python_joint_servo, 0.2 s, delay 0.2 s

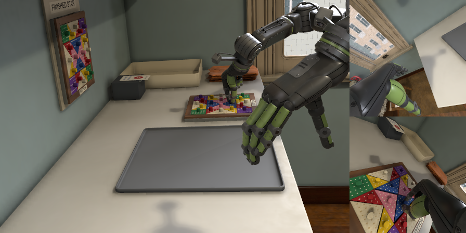R joints 97 81 -108 116 52 -95 114, 393 -481 796, 0 0 -100, 21 -98 0, 2, tips 15 34 124, 16 57 126, 7 44 66, -10 41 59, -21 40 53. L joints 69 58 -37 108 65 -97 35, 498 316 971, 0 0 -100, -100 0 0, 96, tips 15 12 123, 21 -106 124, 4 -106 125, -13 -107 122, -28 -104 102. Torso joints 283. Base. Camera 709 846 1223, -8 -94 -33, -99 11 -8
right.servo_j([1.701, 1.416, -1.886, 2.024, 0.912, -1.660, 1.992])
right.gripper.move(0.002)
right.move_thumb(0.015, 0.034, 0.124)
right.move_index(0.016, 0.057, 0.126)
right.move_middle(0.007, 0.044, 0.066)
right.move_ring(-0.010, 0.041, 0.059)
right.move_little(-0.021, 0.040, 0.053)
left.servo_j([1.209, 1.019, -0.650, 1.887, 1.130, -1.699, 0.609])
left.gripper.move(0.096)
left.move_thumb(0.015, 0.012, 0.123)
left.move_index(0.021, -0.106, 0.124)
left.move_middle(0.004, -0.106, 0.125)
left.move_ring(-0.013, -0.107, 0.122)
left.move_little(-0.028, -0.104, 0.102)
torso.move(0.283)
base.move(0.000, 0.000, 0.000)

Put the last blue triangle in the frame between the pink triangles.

right.servo_j([1.700, 1.416, -1.888, 2.023, 0.912, -1.658, 1.993])
right.gripper.move(0.023)
right.move_thumb(0.015, 0.017, 0.124)
right.move_index(0.015, 0.077, 0.125)
right.move_middle(0.007, 0.044, 0.069)
right.move_ring(-0.010, 0.040, 0.061)
right.move_little(-0.021, 0.040, 0.056)
